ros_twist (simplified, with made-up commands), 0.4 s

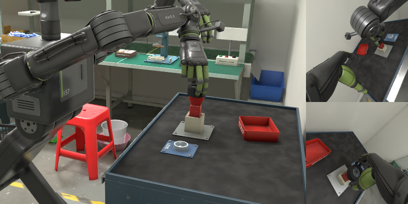R 509 31 144, 1 -1 -100, 49 -87 1, 63, tips 15 8 125, 24 86 126, 6 85 125, -10 40 66, -21 39 60. L 434 244 256, 3 -1 -100, -88 47 -3, 96, tips 15 12 123, 23 -106 124, 6 -106 125, -10 -40 66, -21 -39 60. Base. Camera 747 -983 458, -33 88 -33, 93 36 3

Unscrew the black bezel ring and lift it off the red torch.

right_twist: {linear: {x: 0.002, y: 0.000, z: -0.001}, angular: {x: -0.01, y: 0.00, z: 0.12}}
right_gripper: {position: 0.049}
right_thumb: {thumb_x: 0.001, thumb_y: 0.007, thumb_z: -0.001}
right_index: {index_x: -0.001, index_y: -0.010, index_z: -0.001}
right_middle: {middle_x: 0.000, middle_y: -0.007, middle_z: -0.001}
right_ring: {ring_x: -0.002, ring_y: 0.000, ring_z: 0.001}
right_little: {little_x: 0.000, little_y: 0.000, little_z: 0.000}
left_twist: {linear: {x: 0.000, y: 0.001, z: 0.000}, angular: {x: 0.00, y: 0.00, z: 0.00}}
left_gripper: {position: 0.096}
left_thumb: {thumb_x: 0.000, thumb_y: 0.000, thumb_z: 0.000}
left_index: {index_x: 0.000, index_y: 0.000, index_z: 0.000}
left_middle: {middle_x: 0.000, middle_y: 0.000, middle_z: 0.000}
left_ring: {ring_x: 0.000, ring_y: 0.000, ring_z: 0.000}
left_little: {little_x: 0.000, little_y: 0.000, little_z: 0.000}
cmd_vel: {linear: {x: 0.000, y: 0.000}, angular: {z: 0.000}}
